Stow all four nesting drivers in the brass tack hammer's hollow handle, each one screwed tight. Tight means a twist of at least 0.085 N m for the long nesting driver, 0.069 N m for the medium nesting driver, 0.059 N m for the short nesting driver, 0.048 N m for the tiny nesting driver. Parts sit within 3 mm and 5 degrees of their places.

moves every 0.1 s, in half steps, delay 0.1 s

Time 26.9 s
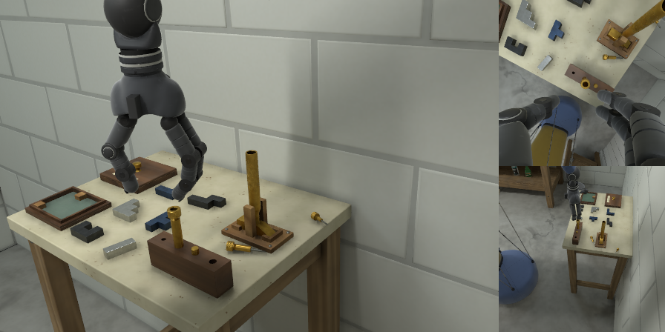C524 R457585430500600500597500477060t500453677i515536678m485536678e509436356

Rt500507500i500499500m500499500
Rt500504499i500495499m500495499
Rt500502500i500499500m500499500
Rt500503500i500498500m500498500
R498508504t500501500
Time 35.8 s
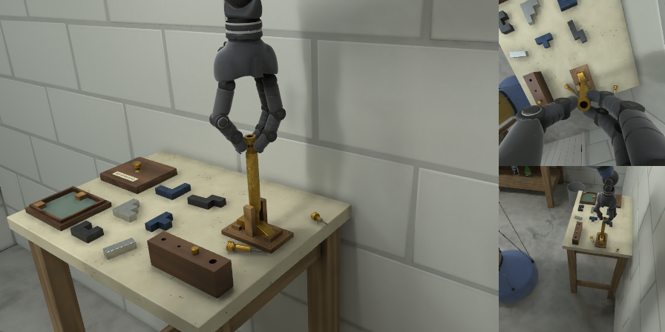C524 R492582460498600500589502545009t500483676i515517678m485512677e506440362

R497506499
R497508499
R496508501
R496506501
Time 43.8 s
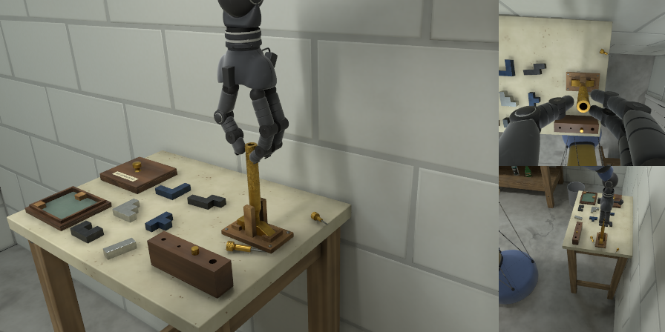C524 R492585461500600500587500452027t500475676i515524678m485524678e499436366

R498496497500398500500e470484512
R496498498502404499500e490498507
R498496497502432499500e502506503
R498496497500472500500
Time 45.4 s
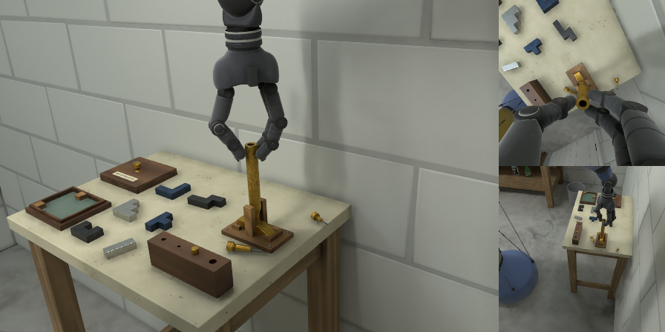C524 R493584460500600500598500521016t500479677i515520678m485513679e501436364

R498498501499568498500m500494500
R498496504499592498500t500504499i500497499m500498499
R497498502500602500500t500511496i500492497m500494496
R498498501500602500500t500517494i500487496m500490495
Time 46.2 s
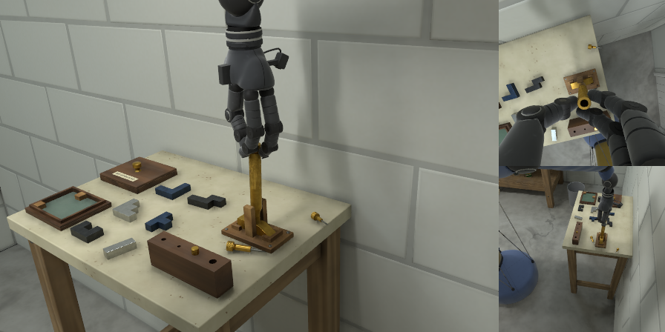C524 R493584461500600500533500406003t500484675i515519678m485501674e516454361

R502500499498598501500
R499500498498598501500
R499500498500598500500
R499500498499598498500e514538503
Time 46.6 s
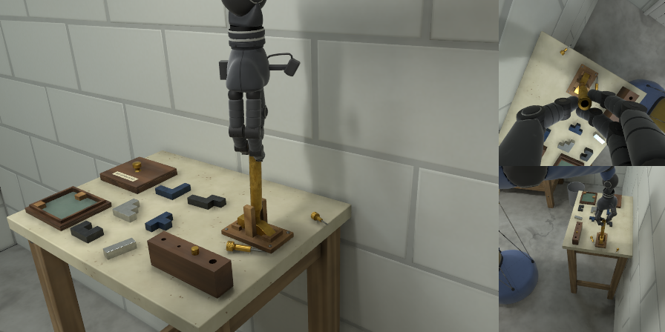C524 R494584461499600500459500409003t500485675i515519678m485501674e521461359

R498500497500598500500
R498500497500598500500i500482493m500501501
R498500497498598501500e509534503
R497500495498596501500
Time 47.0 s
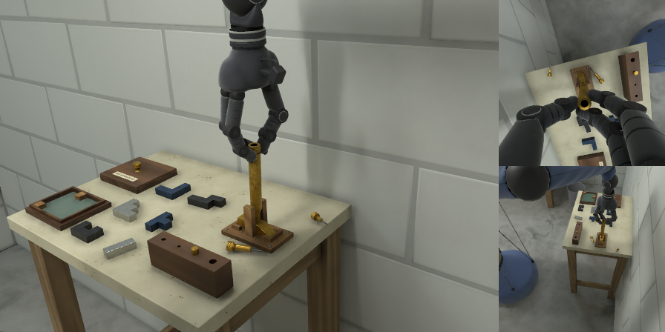C524 R494584461499600500407500463002t500484675i515519678m485500674e524468359

R496500493500594500500t500514494i500482493m500503502
R494500494500594500500e508532502
R494500494497594499500e503528505
R492500495497594499500e503532508
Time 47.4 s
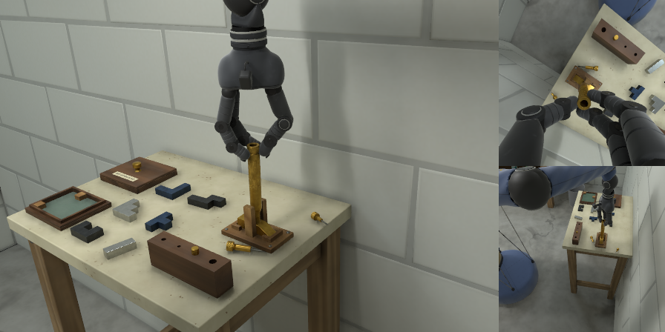C524 R495584460500600501406500534003t500484675i515518678m485501675e527474358

R491500497500594500500e507532503
R491500497500594500500e505530504
R492500495498594501500e502528506
R491500497498590501500e502530506
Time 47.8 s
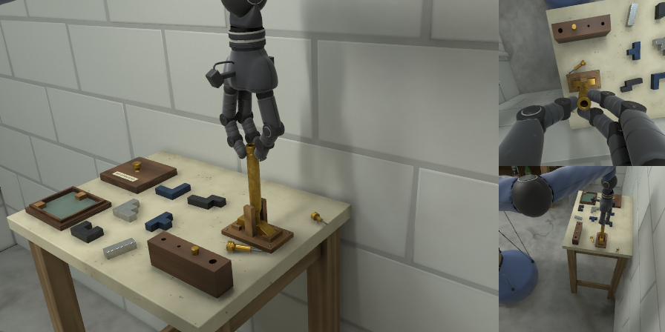C524 R494584459500600501453500588004t500485675i515518678m485503676e528480358

R493500497500584500500m500499499e501518504
R494500499500584500500e494494506
R494498499500590500500
R493498500500584500500e499516506
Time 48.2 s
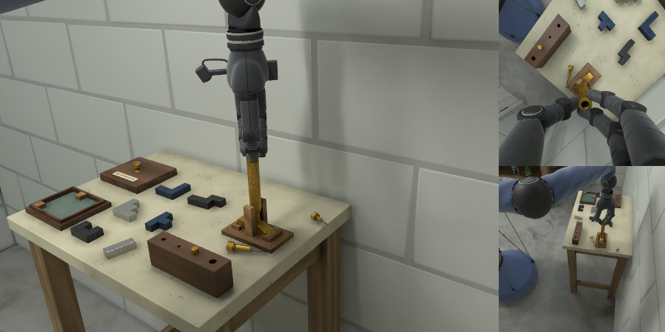C524 R493584459501600501519499598002t500485675i515519678m485502674e528481358

R497498499498550501500i500481492m500502502
Ri500483493
Rt500511495i500484493m500503502
Rt500513495i500482493m500501502
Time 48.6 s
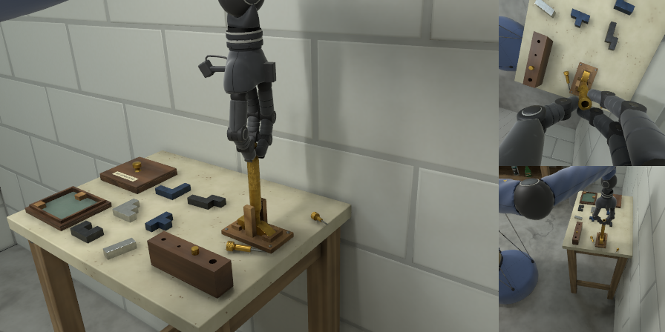C524 R493584459500600500540500592003t500485675i515519678m485502675e528482358

R497500499500498500500t500509496i500487495m500501501
R497500499500494500500t500503499i500496499m500501500e497492502
R497500499500484500500t500499500i500501500e492474503
R499498498500454500500t500498500i500502500m500503500e489464502
R501498497500424500500t500497500i500503500m500505501
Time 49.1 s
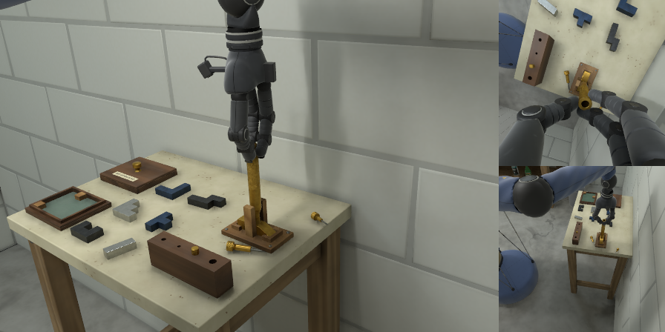C524 R493584459500600500530500595005t500484676i515521679m485502674e527476358

R499498498500410500500t500495499i500503499m500508501
R498496501500406500500t500492500i500505499m500517502e491476504
R497496499500406500500t500494501i500504499m500521503
R496496501502406499500m500523503
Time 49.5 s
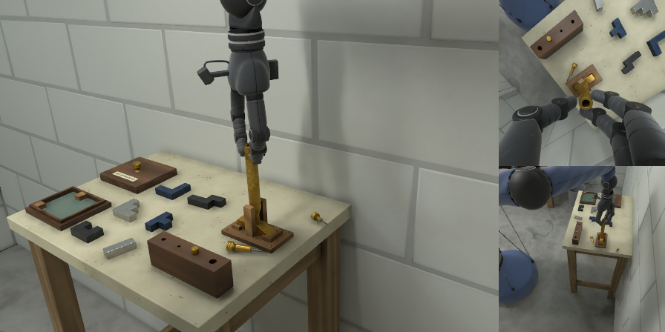C524 R494585459500600500462500593020t500477675i515526678m485513676e525470358

R498496501502406499500i500499500m500518502e488474503
R499496503500404500500i500496500m500506501
R499496503500404500500m500496500
R498498501502410499500m500493500
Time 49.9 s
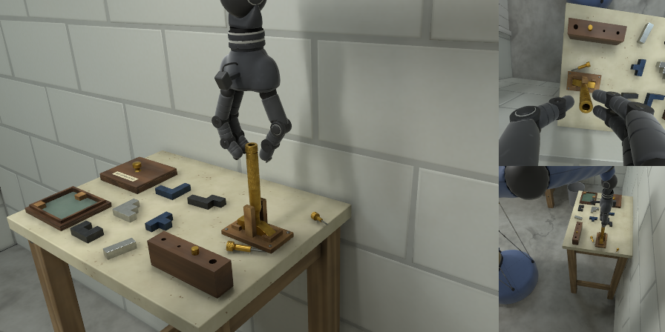C524 R494585460500600500410500543031t500475676i515526678m485531678e522464359

R498496501502416499500m500494500
R498496501500418500500
R496498501499412498500
R495496503502404499500
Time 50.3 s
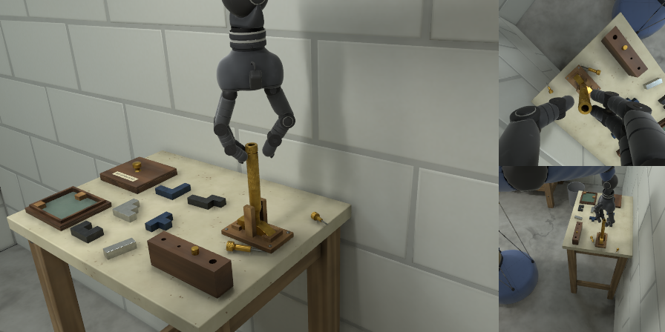C524 R494585460499600500403499477027t500475676i515524678m485525678e519459360

R497496502502402499500
R497498499500402500500t500499500e474470512
R494496502500400500500
R494496502502400499500
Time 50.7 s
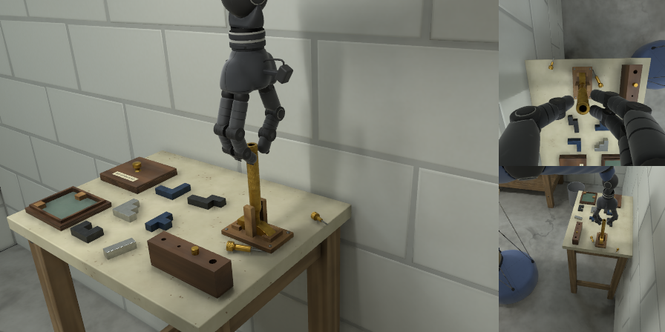C524 R494585461499600500445499416027t500475676i515524678m485524678e514451361

R494496499502400499500e470468512
R494496499500398500500
R496496501502396499500
R494498499502398499500
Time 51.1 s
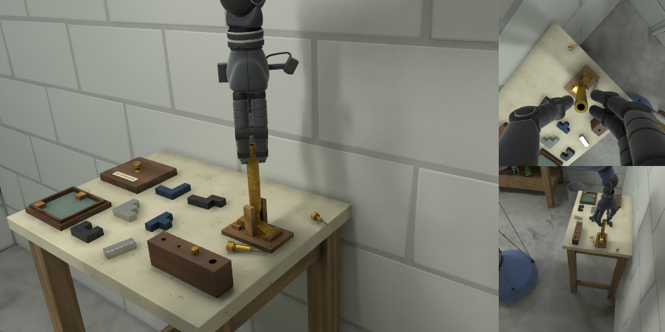C524 R493585461499600499521500402028t500474676i515524678m485524678e507443363

R495496496500398500500e461468513
R495496496500396500500
R496496498502396499500
R496496498502402499500
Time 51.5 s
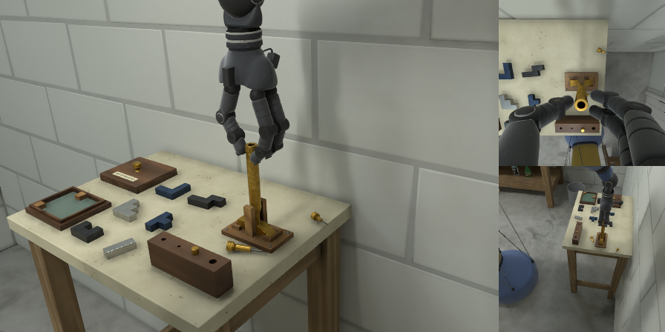C524 R493585460500600499585500448028t500474676i515524678m485524678e498435365

R498496497500408500500e482492509
R498496497500410500500e499504506
R498498497500410500500e505508504
R498498497500424500500e502508503
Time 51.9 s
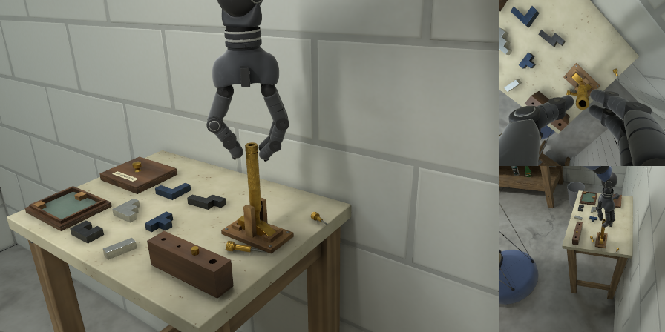C524 R493584460500600500600500509028t500474676i515524678m485524678e495432366

R496498498500460500500
hold
R497496499
R497498499500500500500
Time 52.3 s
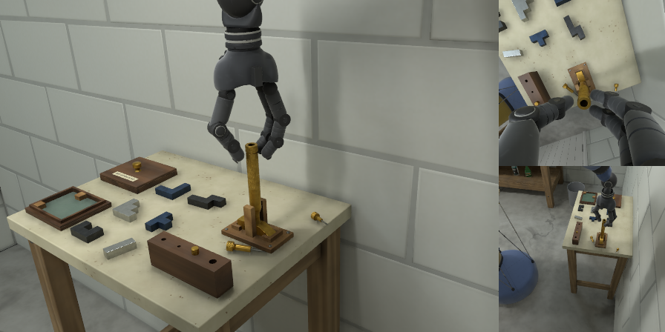C524 R493585460500600500590500543028t500474676i515524678m485524678e495432366

hold
R498498501t500504500i500496500m500495500
R499496503e512516504
Rt500504500i500496500m500495500e517520504
R498498501t500504500i500496500m500495500
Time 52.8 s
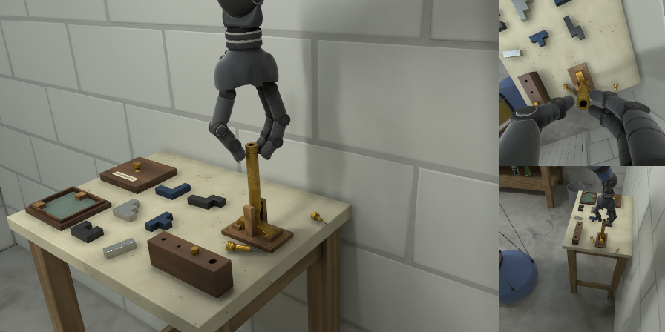C524 R493584460500600500590500543021t500477676i515521678m485520678e497434366

Rt500504500i500496500m500495500
Rt500499500i500496500m500495500
Ri500501500m500495500
R497496499502506499500i500501500m500495500e511516502
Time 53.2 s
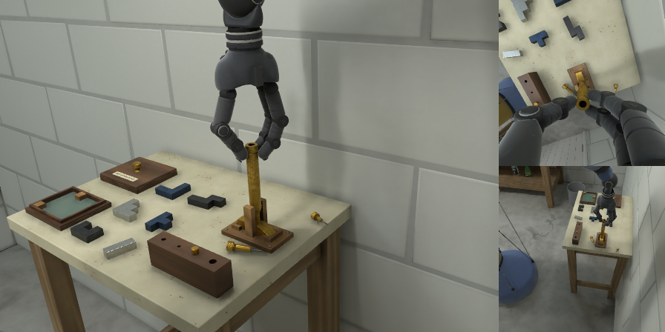C524 R493585460500600500590500543015t500479677i515518678m485515678e497434366

R497496499500514500500m500495500e527528497
R497498499500528500500t500501500i500498500m500498499e544546495
R497500502500548500500t500507498i500494498m500495497e559566492
R497498502500576500500t500512496i500490497m500492496
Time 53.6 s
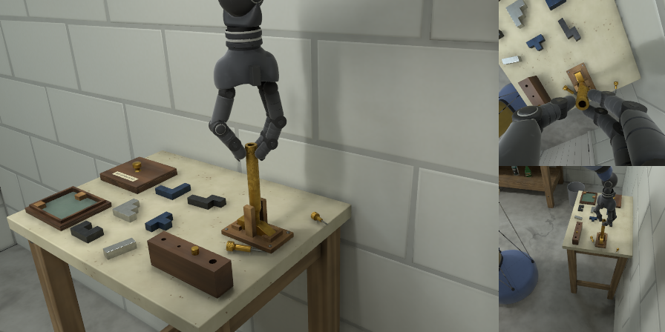C524 R493584460500600500596500527014t500478676i515518678m485511678e507442363

R498498501499596498500t500516493i500487495m500488494
R497498502499600498500t500516494
R497498502500598500500m500490496
R501496502500598500500
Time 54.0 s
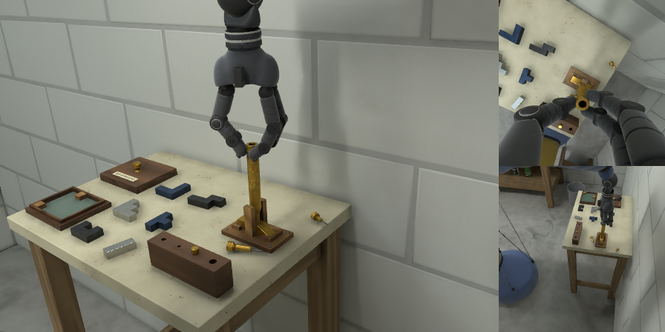C524 R493584461500600500590500457008t500481675i515515677m485509676e514451362

R501498502500600500500t500515494
R501498502500600500500
R503498501500598500500
R503500501500594500500e514538503
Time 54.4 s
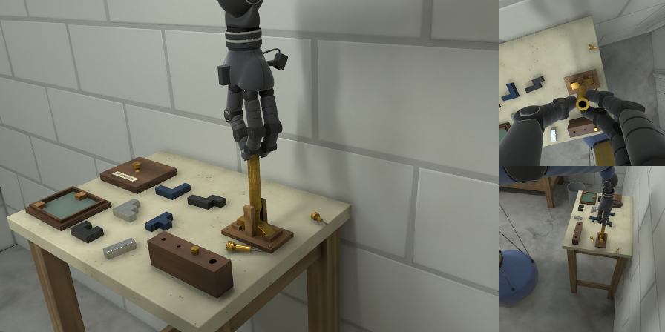C524 R493584461500600500535500406008t500481676i515515677m485509677e519460361

R503498501500586500500e505520504
R503498501500582500500
R503500498500588500500e511532502
R503500498500594500500
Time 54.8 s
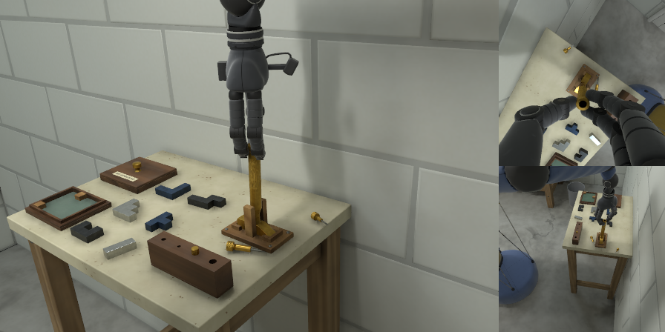C524 R493584461500600500477500403008t500482676i515516677m485509677e521464360

R501500497500596500500
R499500496500596500500e509534503
R498500497500594500500
R498500497500594500500
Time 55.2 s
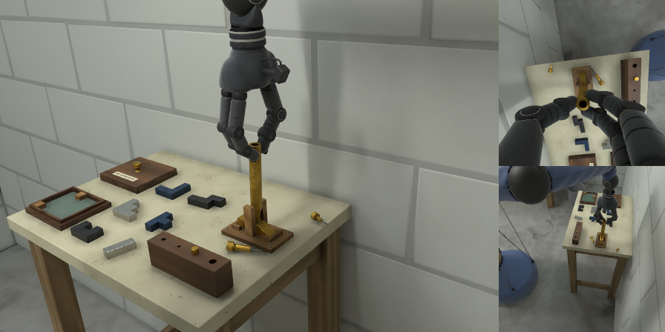C524 R494584461500600501412500452008t500482676i515516677m485509677e525472359

R498500497498594501500e507530503
R498500497498594501500
R496500498499594498500
R496500498499594498500e504528502
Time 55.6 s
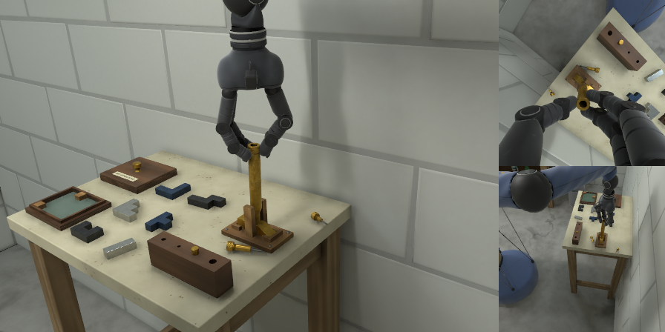C524 R494584460499600500403499523008t500482676i515516677m485509677e527478358

R495500496500596500500
R497498495500592500500i500487495
R496498498500586500500e499512506
R496498498500586500500e495488503
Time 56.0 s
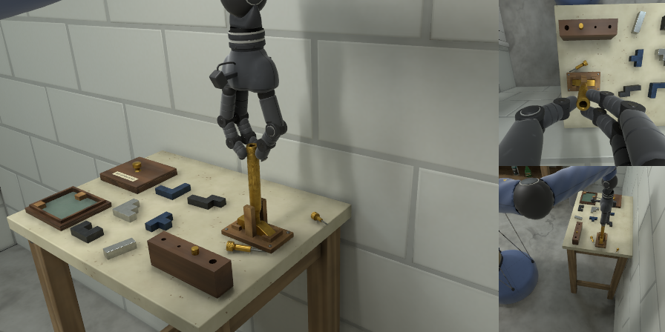C524 R494585460500600500441500581007t500483675i515516677m485509677e528482358

R493498497500588500500
R493498497500592500500e501518504
R496498501500592500500e494496506
R496498501500588500500i500486495m500492497e493490507
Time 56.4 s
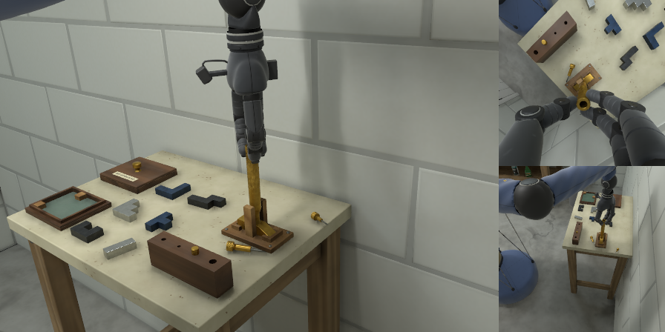C524 R494585460500600500507500600007t500483675i515516677m485508676e528481358

R494496499500578500500
R497496499500546500500
R497498499500516500500t500512495i500487495m500494498
Rt500510495m500496498
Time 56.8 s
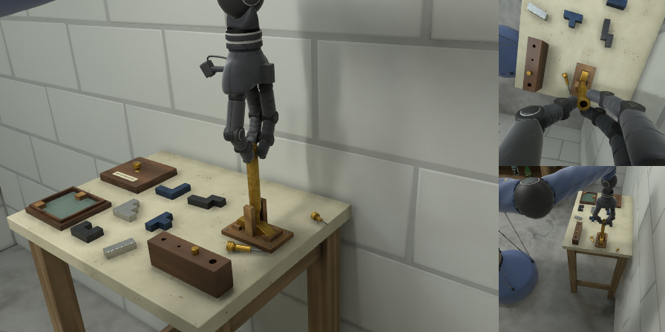C524 R493585460500600500551500586007t500483675i515517678m485507677e528482359

Rt500508497i500489496m500497499
R497496499500498500500t500506497i500492497m500498499
R499496498500494500500t500502499i500497499m500499500e495490503
R499498498500486500500t500499500i500501500m500501500e494480502
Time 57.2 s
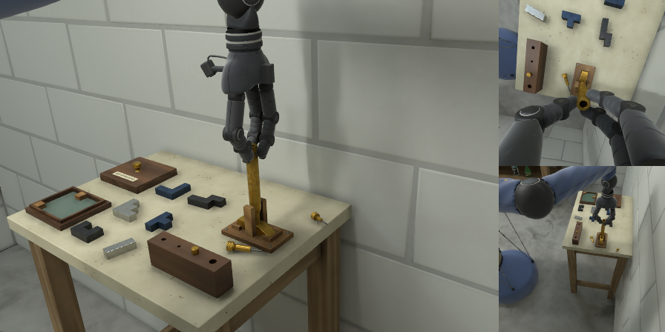C524 R493585460500600500550500587008t500482675i515517678m485508677e527480359

R497496499500454500500t500499500i500502500m500502500
R499496498500422500500t500497500i500503500m500504500
R499498498500408500500t500496500i500503500m500505500e494480502
R499498498500406500500t500494501i500505500m500515501
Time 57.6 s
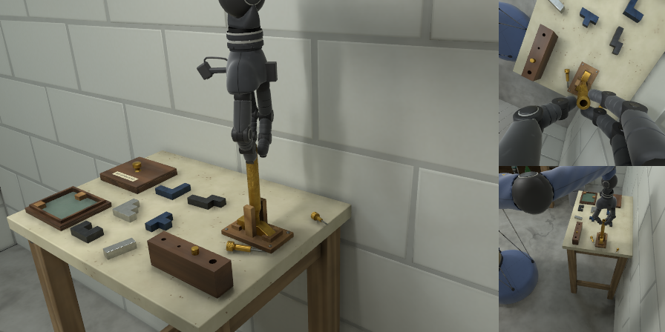C524 R494585460500600500509500600014t500479675i515521678m485510677e526475359

R498496501502406499500t500497501i500504499m500517501e491476504
R498496501502406499500m500512501
R498496501500406500500i500499500m500504501
R500496500500406500500t500499500i500499500m500499500e485476507
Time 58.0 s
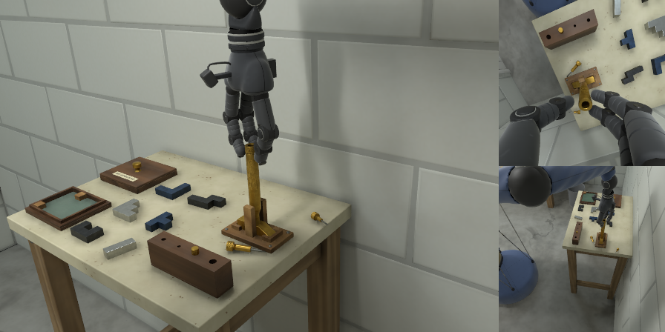C524 R494585460500600500440500580028t500475676i515525678m485526678e524469359

R498498501500404500500
R498496501500402500500m500499500
R498496501502402499500e482472509
R497496502502402499500
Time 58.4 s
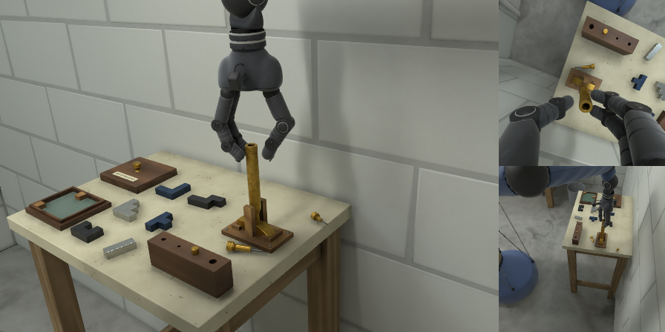C524 R494585460499600500402499518028t500474676i515524678m485524678e521462359

R497496502502402499500
R497496502500402500500e477472512
R497496502500402500500
R494496502502402499500
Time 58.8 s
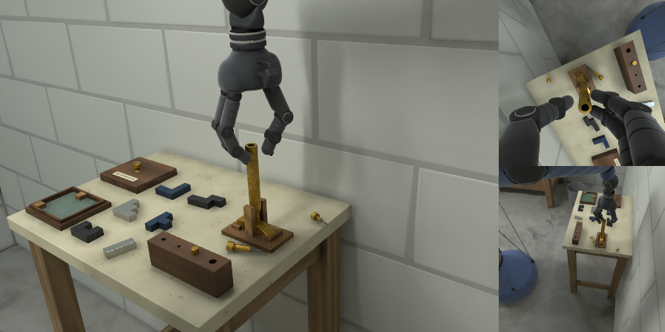C524 R494585461499600500417499445028t500474676i515524678m485524678e516454361

R496498501502402499500e472468511
R496496501500400500500
R493494500500398500500
R494496499502396499500
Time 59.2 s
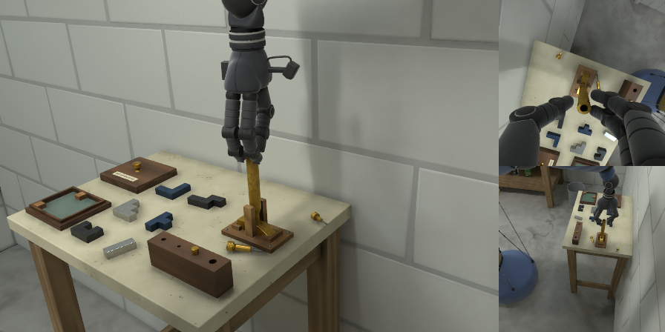C524 R494585461499600500479499402028t500474676i515524678m485524678e509446363

R494498499502396499500e464468514
R497496499502398499500
R494496499500396500500
R495496496500398500500
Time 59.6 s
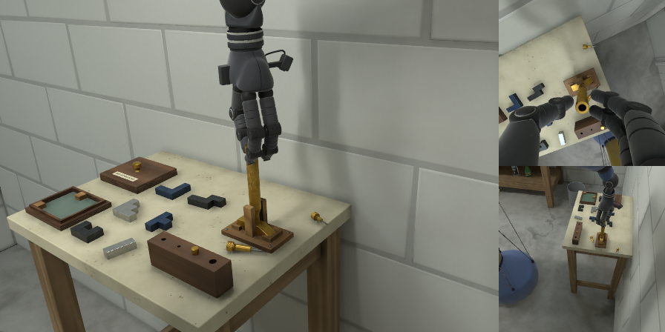C524 R493585461500600500556500417028t500474676i515524678m485524678e501438365

R495498496502400499500
R498496497502404499500e473484510
R496496498500406500500e488498508
R498496497500406500500e501506504
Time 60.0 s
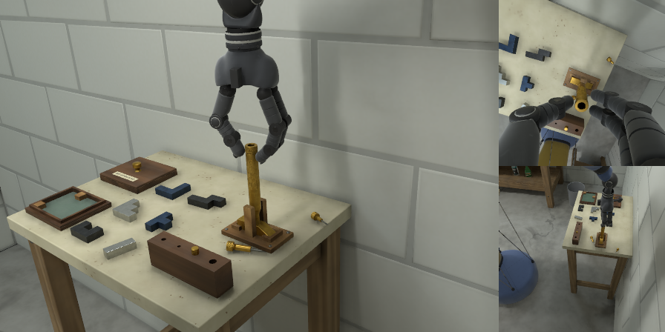C524 R493585461500600500598500479028t500474676i515524678m485524678e495433366

R498498497500406500500e505508504
R498498497500422500500e503508505
R497498499500458500500
hold
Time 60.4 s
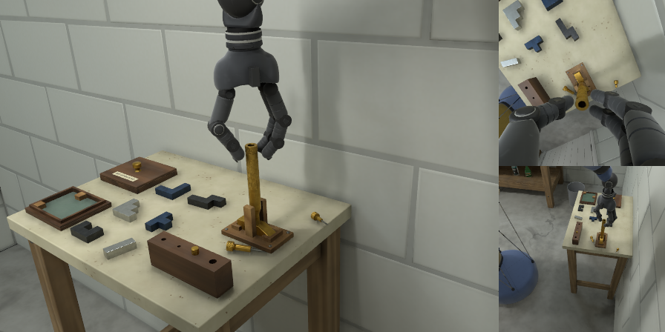C524 R493585460500600500591500541028t500474676i515524678m485524678e495433366

hold
hold
R496496498t500505500i500496500m500495500e511514502
R495496496e516518499
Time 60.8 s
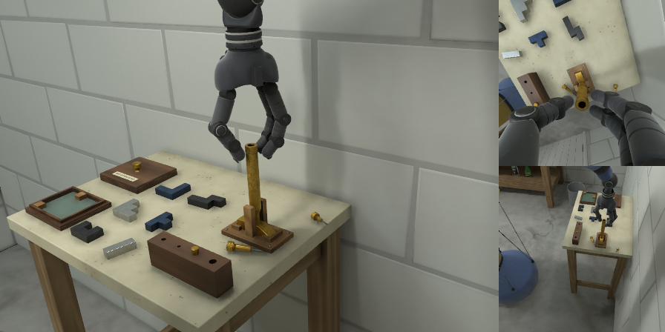C524 R493585460500600500591500542027t500474676i515524678m485524678e496433366

R496498498i500496500m500495500e511516502
Rt500505500i500496500m500495500
Ri500496500m500495500
Rt500499500i500496500m500495500
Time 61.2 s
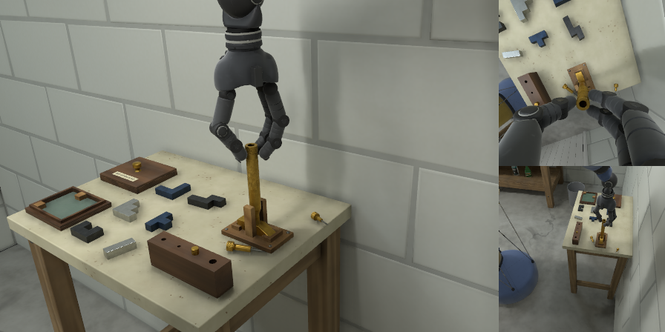C524 R493585460500600500591500542016t500480677i515519678m485518678e497434366

R497498499500504500500t500499500i500501500m500495500e509514503
R497498499500512500500t500499500m500495500e521524499
R497498499500524500500t500501500i500499500m500499500e531532496
R497498499500540500500t500506498i500495499m500497498
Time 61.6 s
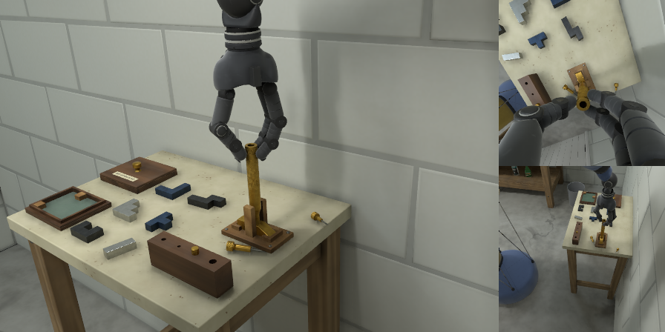C524 R493585460500600500593500536015t500479677i515520678m485513679e501437364

R498498501500568500500t500511496i500491497m500493496
R497498502499592498500t500516493i500488495m500490495
R498498501499602498500t500516493i500487495m500490496
R498496501500602500500i500487495
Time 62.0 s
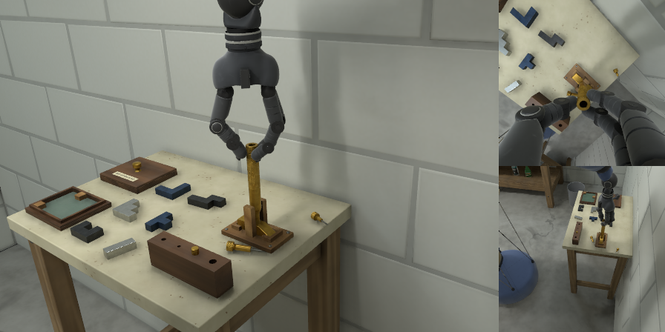C524 R493585461500600499598500479009t500483676i515517678m485510676e508445363

R498496501500600500500i500487495
R499498503500600500500
R501498502500602500500e523542499
R500498500500600500500
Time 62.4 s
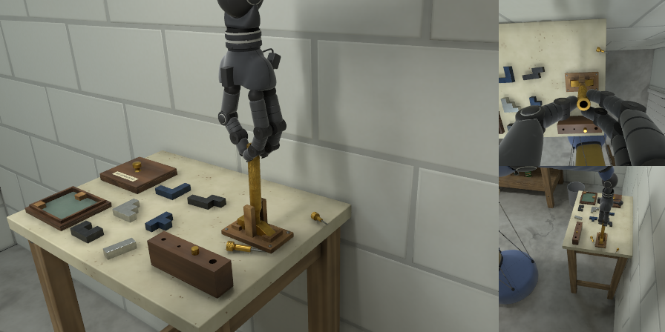C524 R493585461499600500554500416008t500483675i515517677m485510676e515453361

R500498500500600500500
R502498499500600500500
R499498498498600501500e516538502
R499498498498598501500
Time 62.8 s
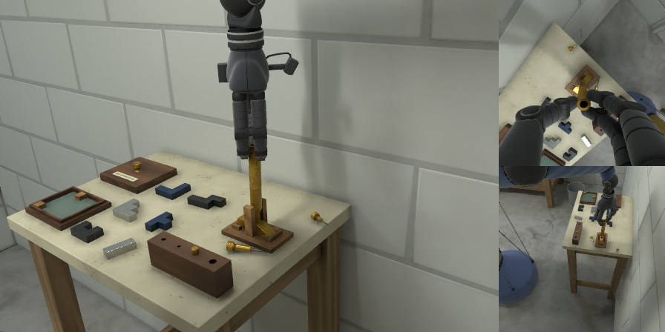C524 R493585461499600500480500402008t500483675i515517677m485510676e520461360

R499498498499596498500
R499498498499596498500
R498498497500596500500e512534500
R499498496500596500500
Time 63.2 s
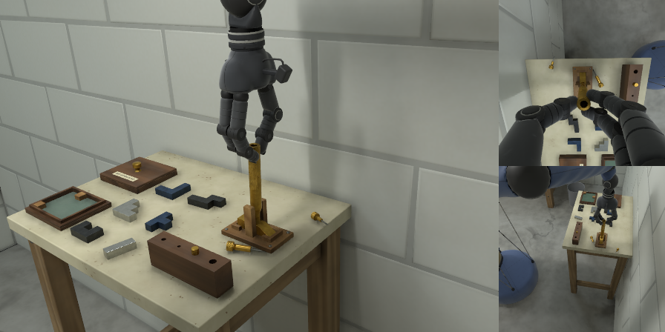C524 R494585461500600500424500435008t500483675i515517677m485510676e523467359

R499498496500596500500
R496498498500596500500e508532502
R495498496498596501500
R495498496498594501500
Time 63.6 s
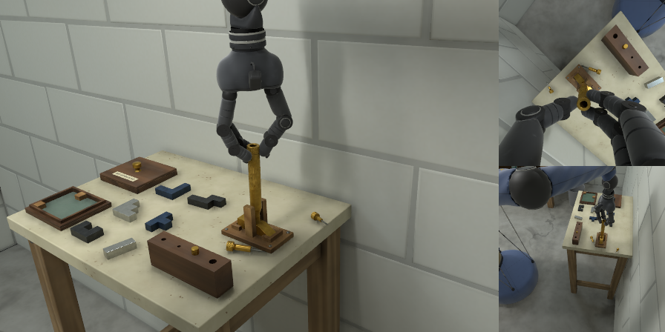C524 R494585460500600501400500504008t500483675i515517677m485510676e526473358

R495498496500596500500e505528504
R495498496500596500500
R493498497500596500500i500486494m500493497
R493498497500594500500e502524503
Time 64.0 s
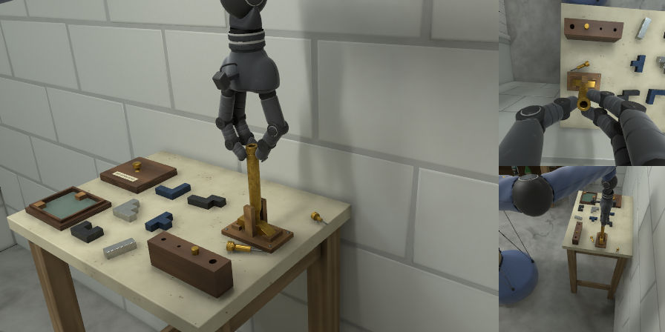C524 R494585460500600501436500577007t500483675i515517677m485510676e528481358

R494498499500590500500e498506504
R494496499500582500500
R494496499500552500500
hold
